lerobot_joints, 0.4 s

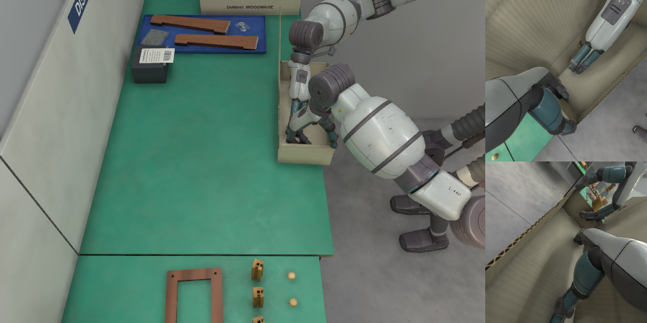R joints 67 30 -50 100 64 -67 -41, 695 7 797, 21 0 -98, 6 100 1, 119, tips 20 -44 131, 25 158 131, 6 161 131. L joints 73 45 -47 109 61 -98 29, 638 209 880, -45 14 -88, -83 30 47, 65, tips 21 -16 153, 30 -96 155, 9 -107 156. Torso joints 442. Base. Camera 850 945 1790, 0 -59 -80, -100 0 0
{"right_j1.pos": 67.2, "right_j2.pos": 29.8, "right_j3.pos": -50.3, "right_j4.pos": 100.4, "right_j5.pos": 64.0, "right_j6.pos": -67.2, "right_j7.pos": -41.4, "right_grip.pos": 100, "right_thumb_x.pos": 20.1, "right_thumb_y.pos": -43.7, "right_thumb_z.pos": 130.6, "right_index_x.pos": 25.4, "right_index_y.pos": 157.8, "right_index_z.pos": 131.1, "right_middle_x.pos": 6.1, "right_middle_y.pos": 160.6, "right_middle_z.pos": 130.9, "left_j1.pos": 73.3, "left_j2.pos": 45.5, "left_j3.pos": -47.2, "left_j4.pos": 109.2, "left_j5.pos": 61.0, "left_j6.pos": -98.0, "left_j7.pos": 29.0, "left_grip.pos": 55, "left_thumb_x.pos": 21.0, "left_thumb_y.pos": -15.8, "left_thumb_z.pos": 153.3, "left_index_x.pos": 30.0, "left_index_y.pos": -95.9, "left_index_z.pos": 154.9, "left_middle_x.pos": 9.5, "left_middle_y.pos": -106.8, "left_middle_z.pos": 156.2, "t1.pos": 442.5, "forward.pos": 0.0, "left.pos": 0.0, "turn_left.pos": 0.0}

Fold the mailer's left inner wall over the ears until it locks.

{"right_j1.pos": 66.3, "right_j2.pos": 29.9, "right_j3.pos": -50.7, "right_j4.pos": 98.6, "right_j5.pos": 65.0, "right_j6.pos": -66.2, "right_j7.pos": -44.5, "right_grip.pos": 100, "right_thumb_x.pos": 26.4, "right_thumb_y.pos": -38.9, "right_thumb_z.pos": 134.4, "right_index_x.pos": 38.4, "right_index_y.pos": 142.7, "right_index_z.pos": 140.3, "right_middle_x.pos": 5.8, "right_middle_y.pos": 160.4, "right_middle_z.pos": 131.7, "left_j1.pos": 71.8, "left_j2.pos": 47.2, "left_j3.pos": -47.6, "left_j4.pos": 111.0, "left_j5.pos": 57.6, "left_j6.pos": -93.5, "left_j7.pos": 30.8, "left_grip.pos": 42, "left_thumb_x.pos": 21.7, "left_thumb_y.pos": -22.3, "left_thumb_z.pos": 153.0, "left_index_x.pos": 30.0, "left_index_y.pos": -90.9, "left_index_z.pos": 153.9, "left_middle_x.pos": 6.3, "left_middle_y.pos": -104.9, "left_middle_z.pos": 154.4, "t1.pos": 441.5, "forward.pos": 0.1, "left.pos": 0.1, "turn_left.pos": 0.0}
